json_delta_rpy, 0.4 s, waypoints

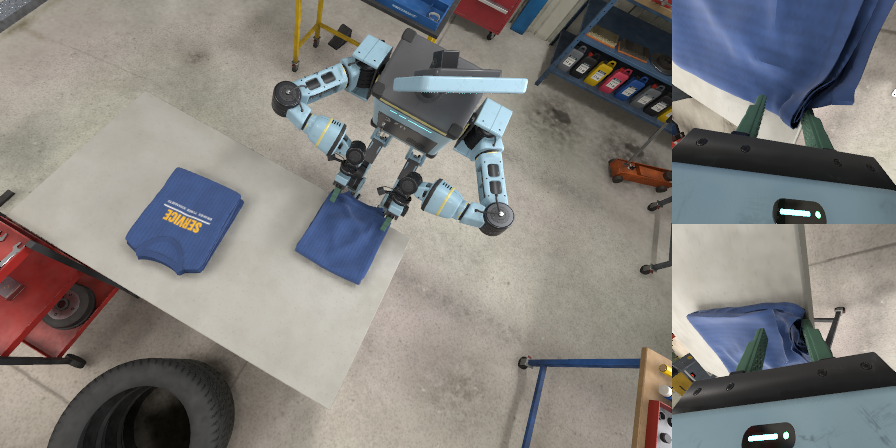R 457 -113 858, 48 0 -88, -88 -1 -48, 48. L 455 115 857, 48 1 -87, -87 -3 -48, 48. Base. Camera 1085 30 2043, -40 -6 -91, -48 86 15

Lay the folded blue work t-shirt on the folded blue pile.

{"right": {"position": {"x": 4.7, "y": 0.7, "z": -7.9}, "rotation": {"roll": 0.0, "pitch": 2.8, "yaw": -0.1}, "grip": 0.38}, "left": {"position": {"x": 5.3, "y": 0.6, "z": -7.6}, "rotation": {"roll": 0.0, "pitch": 2.8, "yaw": 0.0}, "grip": 0.38}, "base": {"forward": 0.1, "left": -0.3, "turn_left": 0.0}}
